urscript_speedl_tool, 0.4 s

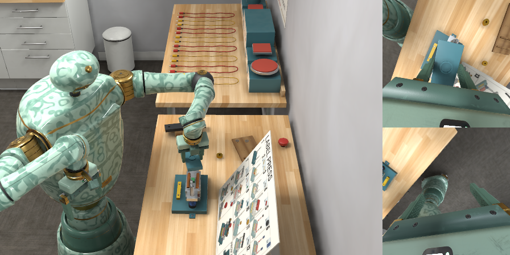R -344 1004 954, 0 100 0, -55 0 -84, 110. L -29 1153 1316, -4 97 24, 98 -1 19, 55. Base. Camera 2147, -2 61 79, 100 3 0

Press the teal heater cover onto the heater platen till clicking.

speedl(in_tool([0.000, 0.000, 0.000, 0.00, 0.00, 0.00]), a=5) # right
rq_move(0) # right
speedl(in_tool([-0.055, -0.004, 0.156, -0.13, 0.00, 0.51]), a=5) # left
rq_move(150) # left
set_base([0.000, 0.000, 0.000])
